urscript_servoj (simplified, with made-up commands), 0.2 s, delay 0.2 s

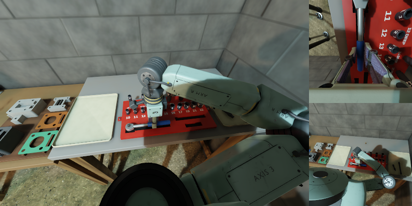R joints 84 104 -66 139 -63 95 -30, 505 -52 48, 0 0 -100, 100 -2 0, 19. Torso joints 580. Base. Camera 235 -13 460, 68 -11 -73, -16 -99 0
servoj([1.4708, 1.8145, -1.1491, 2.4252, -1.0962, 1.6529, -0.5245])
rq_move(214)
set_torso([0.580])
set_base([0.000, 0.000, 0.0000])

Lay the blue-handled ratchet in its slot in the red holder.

servoj([1.4707, 1.8066, -1.1644, 2.4370, -1.1111, 1.6423, -0.5182])
rq_move(254)
set_base([0.000, 0.000, 0.0001])
